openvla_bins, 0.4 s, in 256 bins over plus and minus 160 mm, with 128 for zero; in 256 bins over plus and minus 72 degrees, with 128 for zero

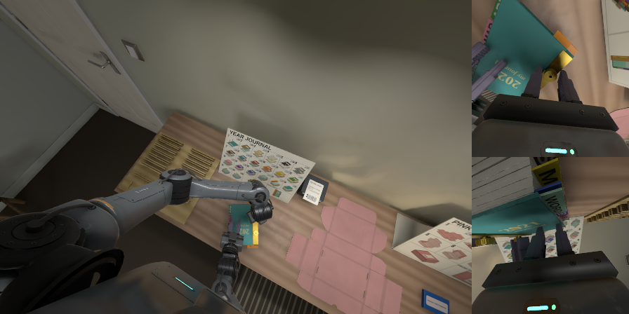R -1 318 846, 16 -54 83, -98 -18 7, 23. L 96 281 854, 0 38 93, 88 -44 18, 34. Base. Head 29 68. Camera 982, 0 -37 -93

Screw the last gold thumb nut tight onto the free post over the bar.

128 128 128 128 128 128 64 128 128 128 128 94 44 91 128 128 128 128 128
